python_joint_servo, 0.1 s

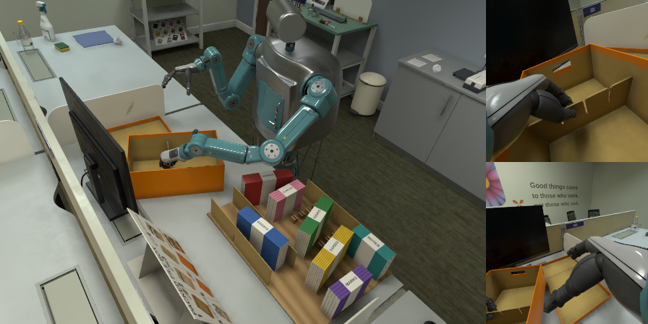R joints 27 6 -1 143 1 -102 61, 495 -222 1062, 56 45 -70, 71 -69 12, 96, tips 15 -12 123, 21 106 124, 4 106 125. L joints 60 15 -56 67 52 -48 30, 625 16 851, -7 -41 -91, -96 27 -5, 0, tips 16 -41 125, 21 -54 125, 4 -54 125. Torso joints 294. Base. Camera 957 1132 1862, -40 -64 -65, -88 48 7
right.servo_j([0.475, 0.112, -0.020, 2.503, 0.018, -1.775, 1.061])
right.gripper.move(0.096)
right.move_thumb(0.015, -0.012, 0.123)
right.move_index(0.021, 0.106, 0.124)
right.move_middle(0.004, 0.106, 0.125)
left.servo_j([1.048, 0.269, -0.982, 1.175, 0.904, -0.830, 0.530])
left.gripper.move(0.000)
left.move_thumb(0.016, -0.041, 0.125)
left.move_index(0.021, -0.054, 0.125)
left.move_middle(0.004, -0.054, 0.125)
torso.move(0.294)
base.move(0.000, 0.000, 0.000)

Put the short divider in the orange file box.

left.servo_j([1.046, 0.268, -0.982, 1.172, 0.901, -0.827, 0.530])
left.move_thumb(0.019, -0.055, 0.120)
left.move_index(0.020, -0.044, 0.123)
left.move_middle(0.004, -0.050, 0.123)
